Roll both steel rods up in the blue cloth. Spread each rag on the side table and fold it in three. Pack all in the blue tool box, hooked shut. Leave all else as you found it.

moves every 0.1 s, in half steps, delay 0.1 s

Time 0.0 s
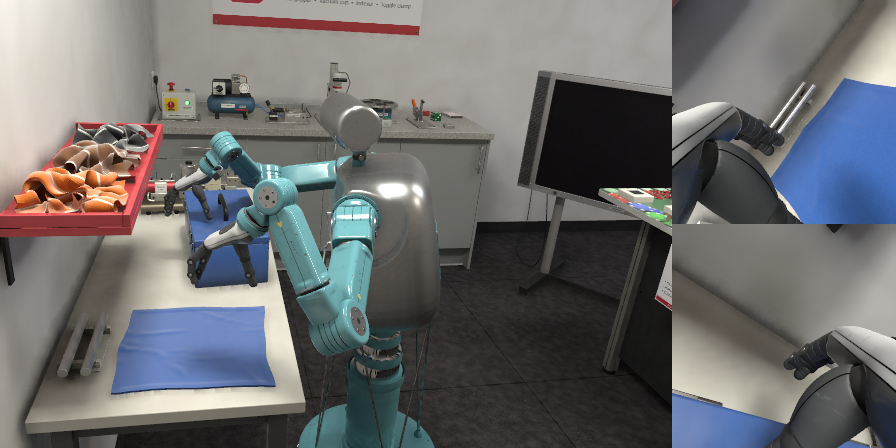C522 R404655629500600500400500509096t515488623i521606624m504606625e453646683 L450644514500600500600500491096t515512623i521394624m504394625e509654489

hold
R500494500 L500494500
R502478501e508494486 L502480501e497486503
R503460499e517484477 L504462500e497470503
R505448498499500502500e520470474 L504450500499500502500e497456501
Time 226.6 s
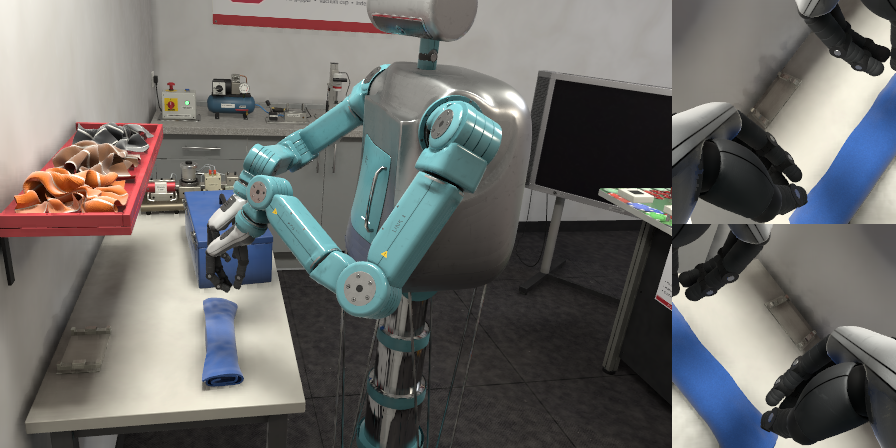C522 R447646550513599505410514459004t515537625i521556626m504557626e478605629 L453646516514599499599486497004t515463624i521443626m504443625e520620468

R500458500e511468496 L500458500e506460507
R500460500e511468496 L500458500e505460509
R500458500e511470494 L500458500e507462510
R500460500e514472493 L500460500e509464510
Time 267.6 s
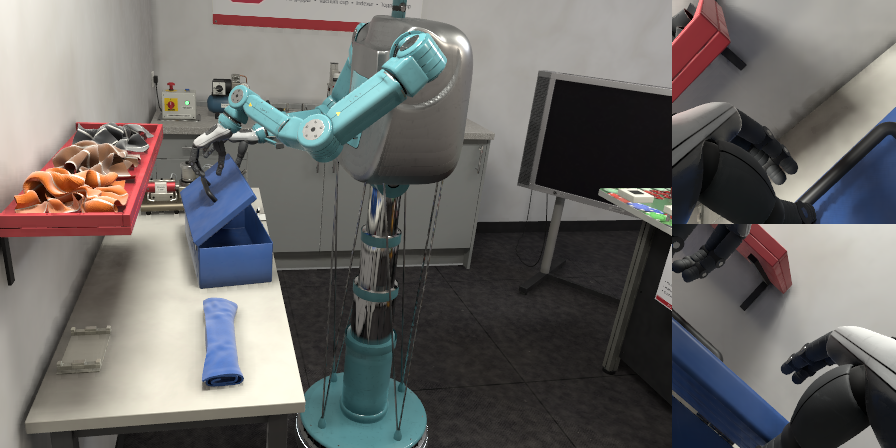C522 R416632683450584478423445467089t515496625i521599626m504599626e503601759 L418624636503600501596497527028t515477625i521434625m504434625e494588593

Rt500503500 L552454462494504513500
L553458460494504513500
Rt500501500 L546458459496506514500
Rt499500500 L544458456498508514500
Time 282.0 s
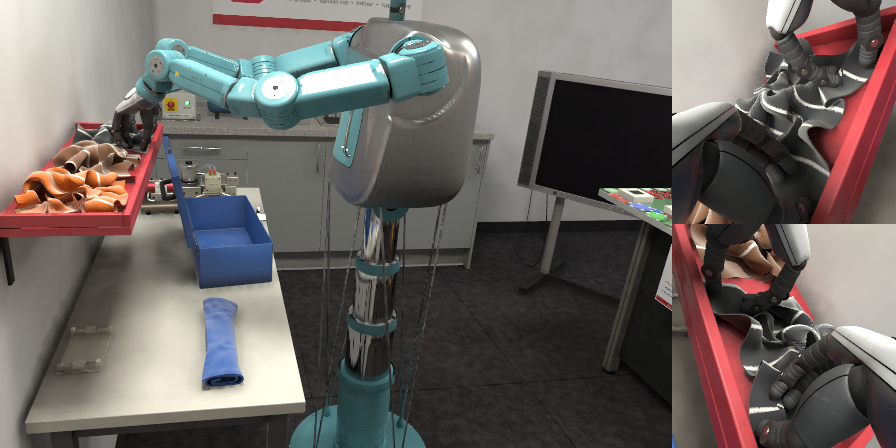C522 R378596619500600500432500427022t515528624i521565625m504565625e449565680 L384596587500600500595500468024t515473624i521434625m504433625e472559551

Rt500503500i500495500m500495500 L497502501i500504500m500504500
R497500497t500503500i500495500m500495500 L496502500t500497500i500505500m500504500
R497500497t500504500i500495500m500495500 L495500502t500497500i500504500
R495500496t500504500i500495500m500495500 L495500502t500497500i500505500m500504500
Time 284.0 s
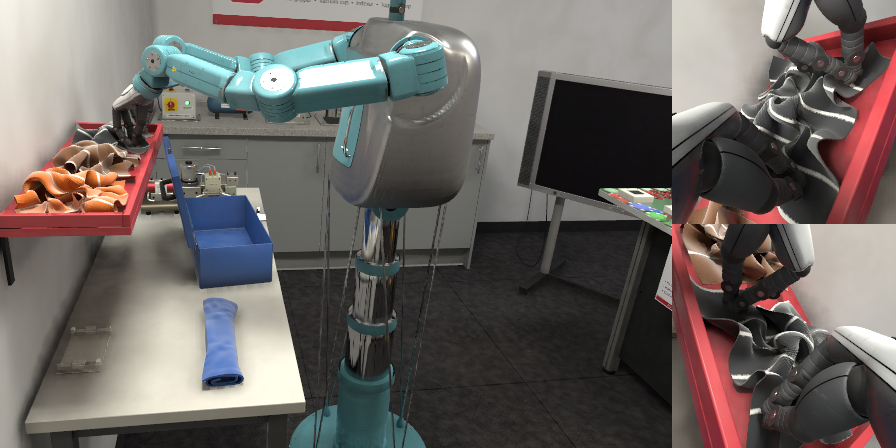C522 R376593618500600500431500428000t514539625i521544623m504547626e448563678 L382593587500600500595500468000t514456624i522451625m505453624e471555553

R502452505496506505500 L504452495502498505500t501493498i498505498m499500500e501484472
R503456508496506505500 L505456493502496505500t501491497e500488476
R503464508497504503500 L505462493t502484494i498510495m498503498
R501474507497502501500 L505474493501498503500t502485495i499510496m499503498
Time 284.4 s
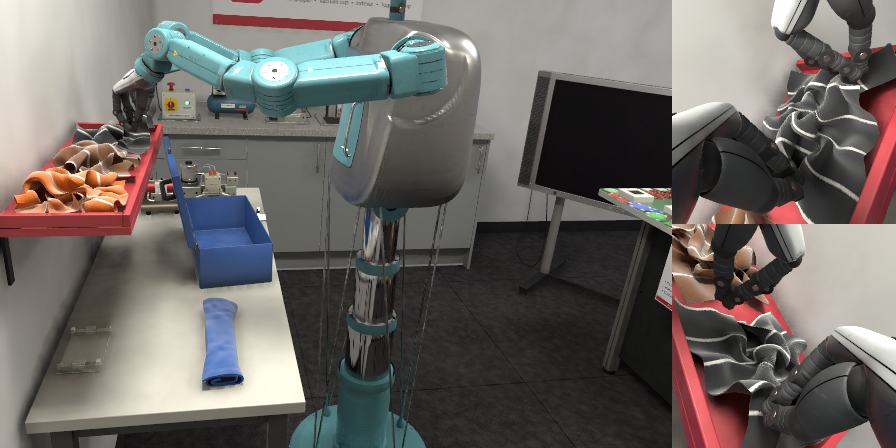C522 R377584619497600498428496430000t514540625i521544624m503547626e447560680 L383584586496600501595504471000t515457624i521449626m505452625e471551547

R500482504497502501500 L502484495t502485494
R499490502 L502492496t503485494i499511495
Rt505530486 L500496500t502488496i499510496m501502499
Lt502488495
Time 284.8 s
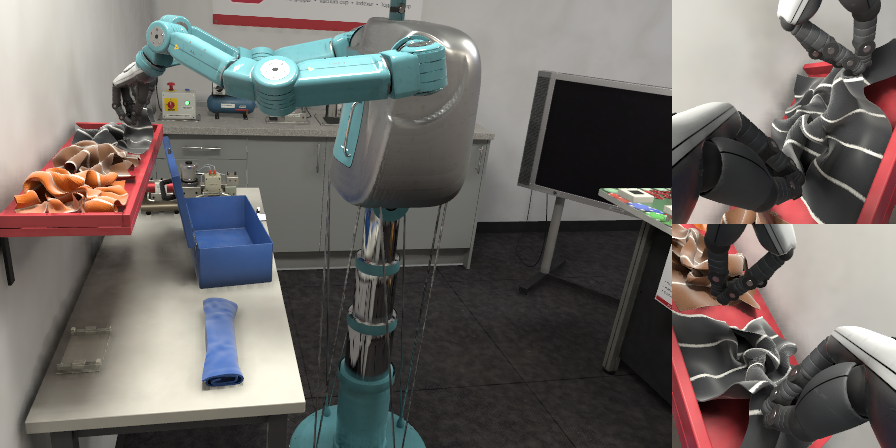C522 R377581620496600496427495431000t514540625i521545624m503547626e447559681 L383581585495600501596505471000t514455624i521449626m504452624e471550545

Lt503485494i499512495m501504498
Lm500504498
Lt503484493i498513494
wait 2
Lt504482492i500515494m501505497
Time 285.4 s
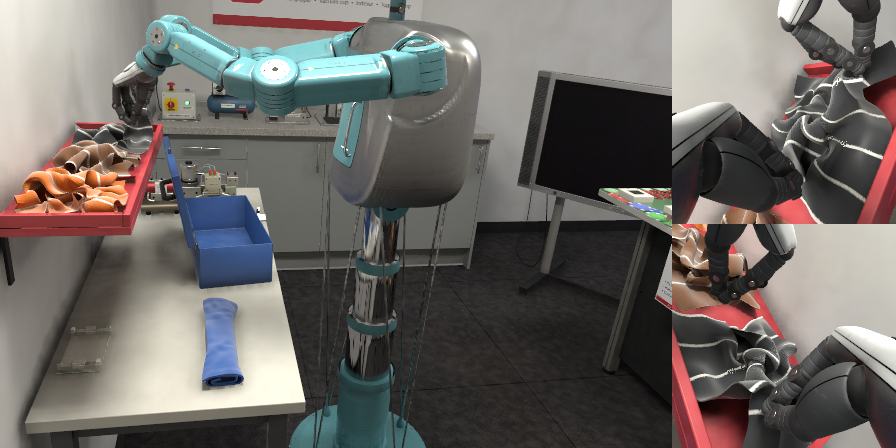C522 R377581620497600496427495431000t514540624i521545624m503548626e447559681 L383581586495600501596505471000t513455624i519448626m504451625e471550545

R500502500 Lt504481492
R500512500 Li501516493
R498522499 Li502516493
R493534497502498501500 Lt504482492i503515493
R489540491 Lt504480491i502516493
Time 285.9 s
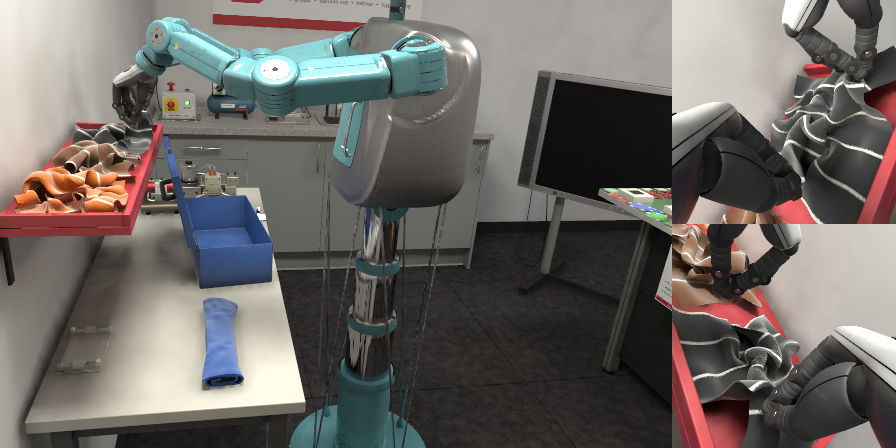C522 R377583620496600496427495431000t514540624i521545624m503548626e447560681 L383581586495600501596505471000t513456624i517448626m505451624e471550545

R484542486500496500500 Lt504479491m500506497
R481538483500496500500 Lt503478489i495515493m500507496
R480530480500496500500 Lt502482491i494509495m500507496
R481520479499496502500 Lt502484493i495508496m500506497
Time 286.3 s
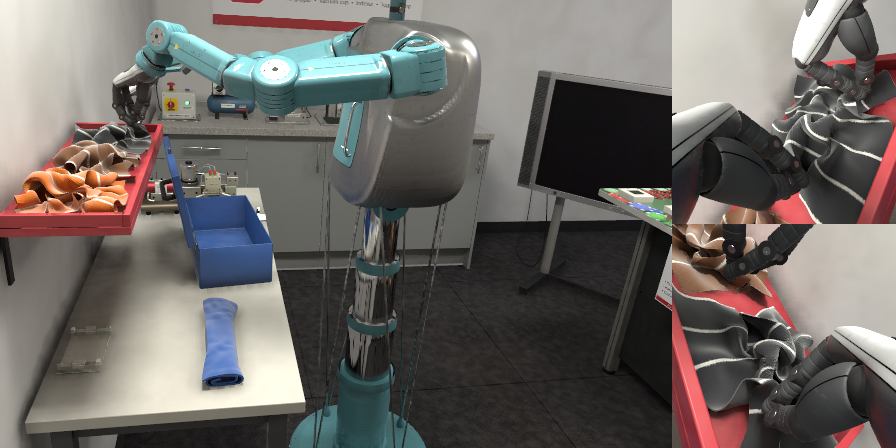C522 R374591617497600497429495429000t514540624i521545624m503548626e448562677 L383581586495600501596505471000t515451622i525454624m505451625e471550545

R484512482499496502500 Lt504483492i497511494
R490508489 Lt505482491i498513494m501508496
Lt504485493i498511495m501507497
Lt505485493i499512495m501507496
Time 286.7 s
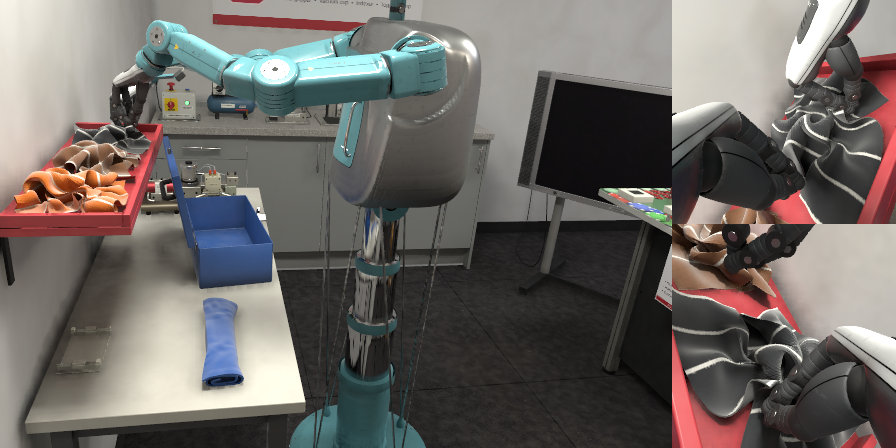C522 R370594614496600496431495428000t514540624i521545624m503548626e447560671 L383581586495600501596505471000t512450622i520453624m503450625e471550545

R498500499 Lt505487494i500511495m501507497
Lt506488495i501509496m501507496
Lt505489495i499508496m501506497
Lm501506497
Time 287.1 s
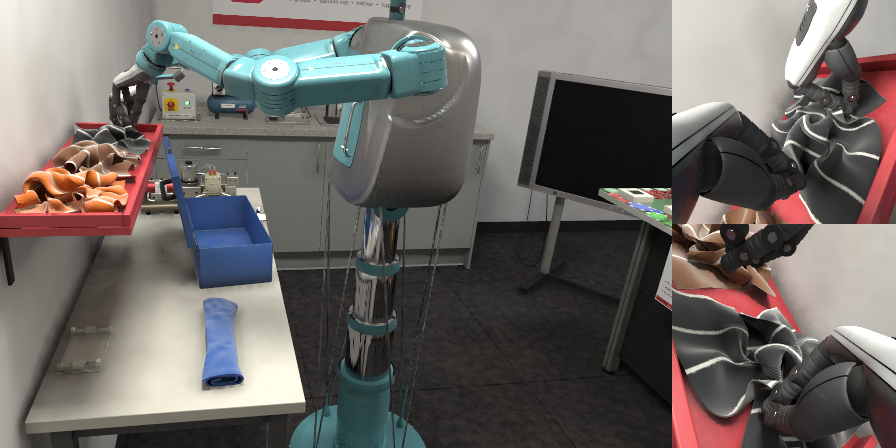C522 R370594613496600496431495428000t514540624i521545624m503548626e447560671 L383581586495600501596505471000t513450622i522454624m504450625e471550545

R500496500t504523490i498490495m501494495 L500504500t504494497i500504498m501503498
R501492498t502505497i500507501m501509500 L502508501t503509501i500490502m500492500
R501488498t501486500i500518502m500519499 L504512502t503522502i501484501m500485500
R501484498t501480501i499520501m501523501 L504514502501502503500t503522503i501479501m501482500
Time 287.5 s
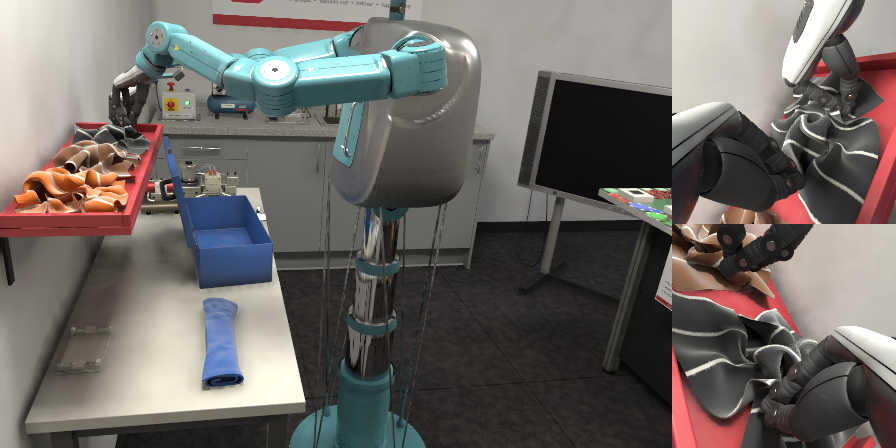C522 R370594613496600496431495428000t514542624i523547625m503550626e447559671 L384581586495600501596505471000t513450621i521452624m503448625e471551545

R500482500t501481501i499518500m501518499 L504516502t503524503m501488500
R501480503t500491500m501508499 L504514502500502500500i499490500m501493500
R505482504m500500499 L502512501i499496500
R509484508 L501512503
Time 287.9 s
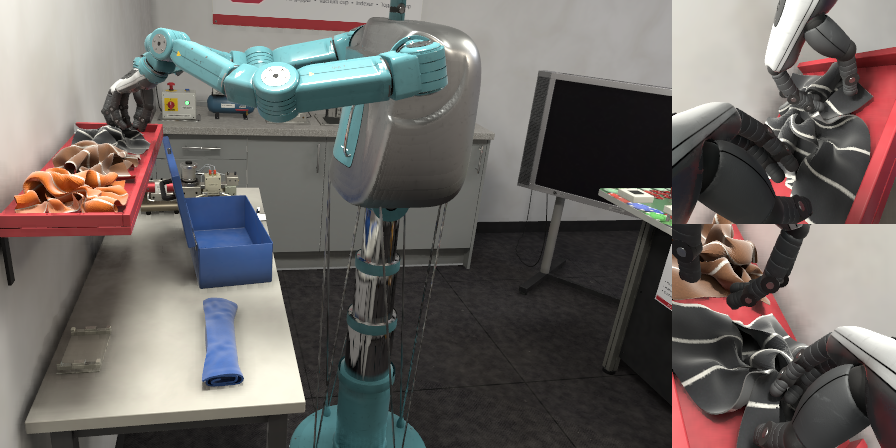C522 R370590613496600496431495428032t515523624i522568625m504572625e446558671 L384584586494600502595506470028t515475624i522432625m504431625e472553544

R515486511 L501510503
R518486514 L504508502500502500500
R518488514 L502504501
R518492514 L500502500
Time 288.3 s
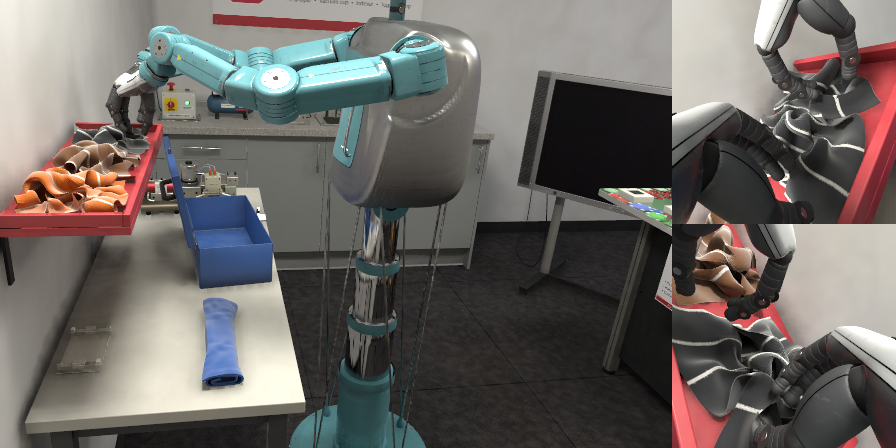C522 R373587615496600496431495428032t515523624i521570625m504570625e447559675 L385586587495600502595505469032t515477624i521430625m504430625e472554544

R515496511
R509498508 L500502500
hold
hold
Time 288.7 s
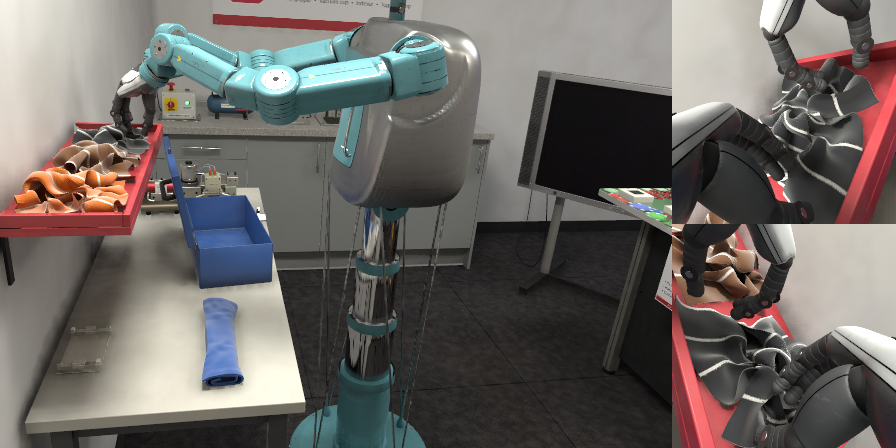C522 R376586618496600496431495428032t515523624i521570625m504570625e447561679 L385587587495600502595506469032t515477624i521430625m504430625e472555544

hold
hold
R500500500500504500500t501506500i500497500m500498500 L500500500500502500500
R499502497500508500500t500502500i500498500
R500504496500512500500t500507499i500496499 L500502500500502500500
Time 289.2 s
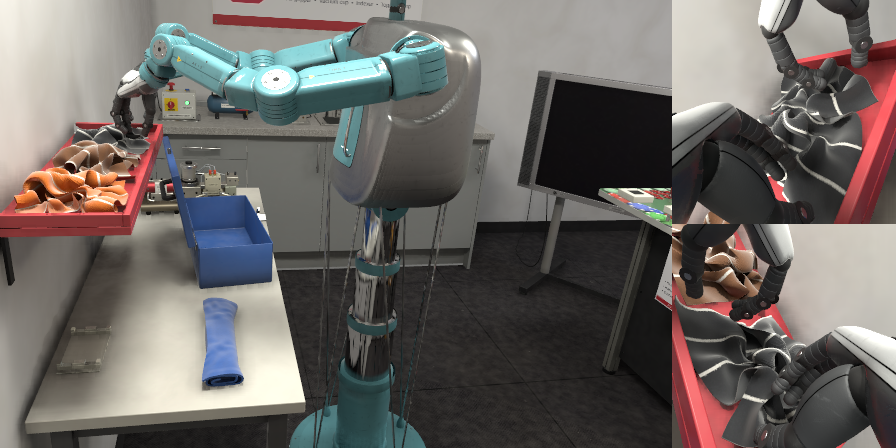C522 R376585618496600496430495429029t515525624i521569625m504570625e447561679 L385587587495600502595506468032t515477624i521430625m504430625e472555544

R500504496500514500500t500499500i500500501 L500504500500504500500
R500508496500516500500i500501500 L500506500
R498510495500518500500 L500508500500502500500
R497512497500516500500 L500510500500502500500
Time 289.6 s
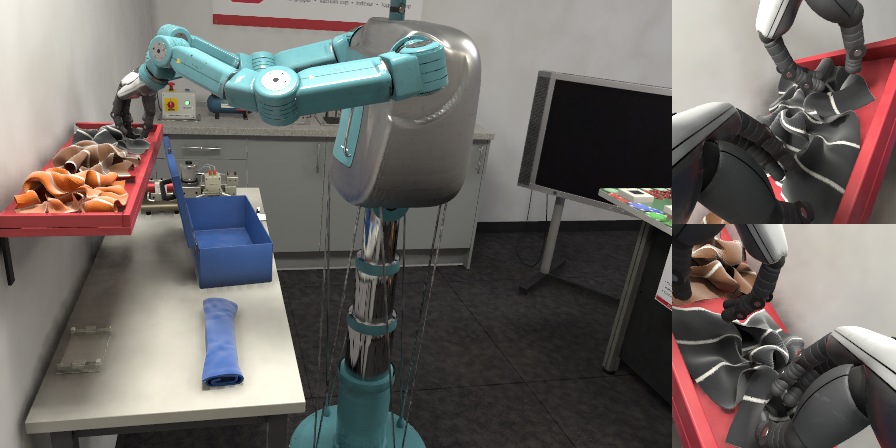C522 R376587617496600497422495437027t515526624i521568625m504569625e448562679 L385588587495600502594506466032t515477624i521430625m504430625e472555544

R499512497500514500500 L500510500500504500500
R501512498500514500500 L500510500
R501512498500512500500 L499510502500502500500
R500512500500512500500 L500510500500502500500
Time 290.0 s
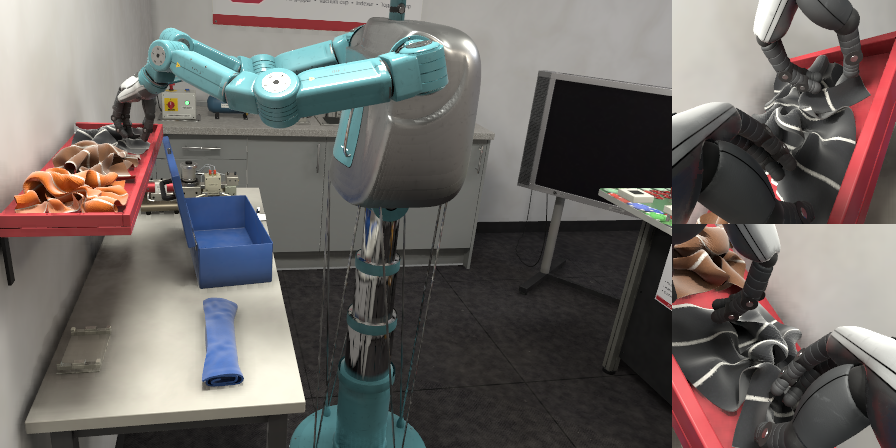C522 R376589616496600497416495446028t515526624i521568625m504569625e448564678 L385590587495600502593506464032t515477624i521430625m504430625e472556544

R500512500500510500500 L500510500
R500512500500510500500 L498510499500502500500
R500512500500508500500 L500510500
R500512500 L500510500
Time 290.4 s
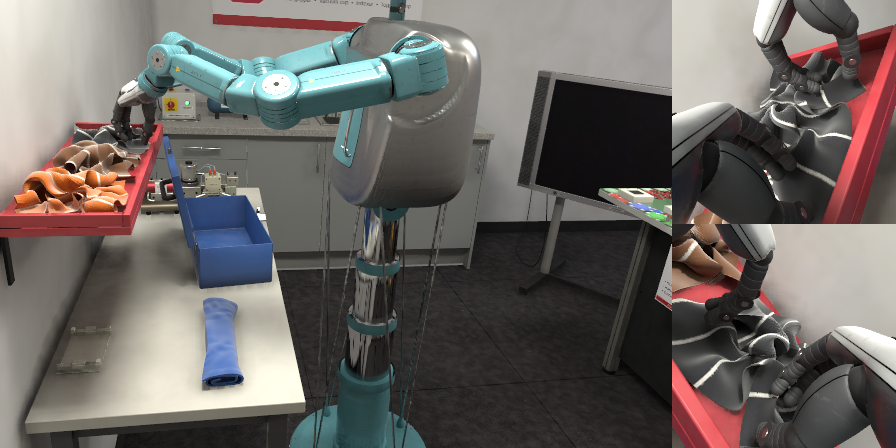C522 R376592616495600497412495452028t515526624i521568625m504569625e449566678 L384592587495600502593505463032t515477624i521430625m504430625e473557544

R500510500500502500500 L500512500
R500510500500502500500 L500512500
R500512500500502500500 L500510500
R500512500500502500500 L500510500
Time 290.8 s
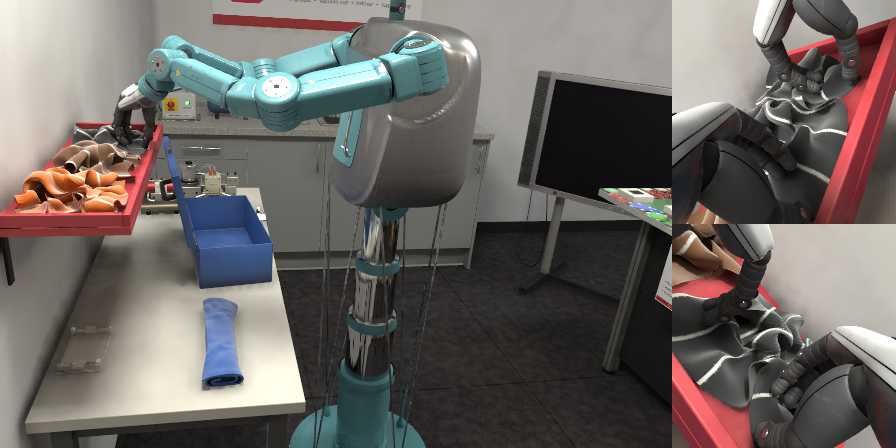C522 R376594616496600497411495454028t515526624i521568625m504569625e449567677 L385594587495600502593506463032t515477624i521430625m504430625e473558544

R500512500500502500500 L500512500
R500510500500502500500 L500508500
hold
Lt501500501
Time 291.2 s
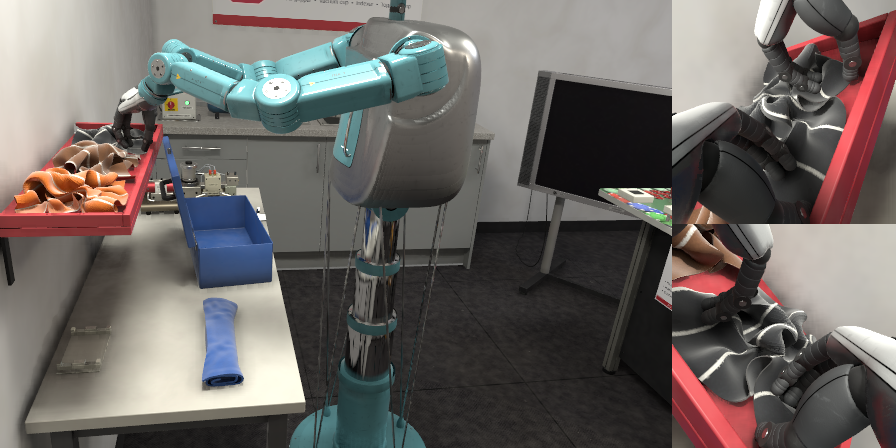C522 R376596616495600497411495455028t515526624i521568625m504569625e450568677 L384596587495600502593505463032t515477624i521430625m504430625e473559544

Ri500500501
hold
R500502500 L500502500
R500504500 L500504500t501501500
